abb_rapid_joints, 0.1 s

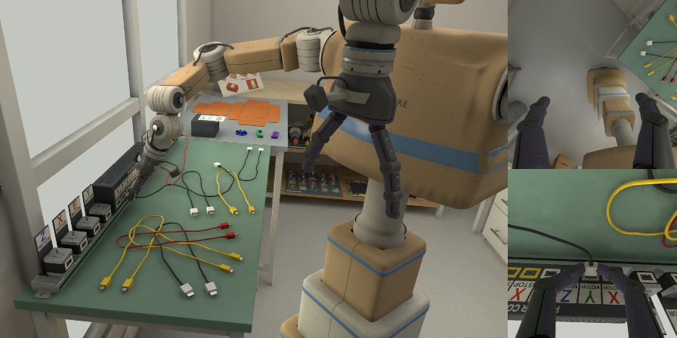R joints 74 57 -97 84 -56 -31 62, 464 -498 57, 34 -29 -89, 64 77 0, 14, tips 0 -18 146, 0 13 146. L joints 140 13 -119 97 -68 45 -100, 377 161 363, 0 0 -100, 0 -100 0, 126, tips 0 75 146, 0 -74 147. Torso joints 555. Base. Camera 749 447 583, -54 -73 -42, -81 58 5
T_ROB_R: MoveAbsJ [74.0,56.8,-96.8,84.2,-56.3,-31.3,62.4], vmax, fine, tool0;
T_ROB_R: g_MoveTo 13.8;
T_ROB_R: Set_thumb [0.0,-17.5,145.7];
T_ROB_R: Set_index [0.0,12.8,145.6];
T_ROB_L: MoveAbsJ [140.2,13.3,-119.3,97.4,-68.3,45.4,-99.7], vmax, fine, tool0;
T_ROB_L: g_MoveTo 126.1;
T_ROB_L: Set_thumb [0.0,74.6,146.0];
T_ROB_L: Set_index [0.0,-74.0,146.6];
Set_torso [555.4];
Set_base [0.0,0.0,0.0];

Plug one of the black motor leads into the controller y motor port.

T_ROB_R: MoveAbsJ [73.9,56.5,-96.8,83.3,-55.8,-31.0,61.8], vmax, fine, tool0;
T_ROB_R: g_MoveTo 0.0;
T_ROB_R: Set_thumb [0.0,0.5,138.2];
T_ROB_R: Set_index [0.0,-13.1,132.5];
T_ROB_L: MoveAbsJ [140.2,13.3,-119.3,97.3,-68.3,45.4,-99.8], vmax, fine, tool0;
Set_base [0.1,0.2,0.0];
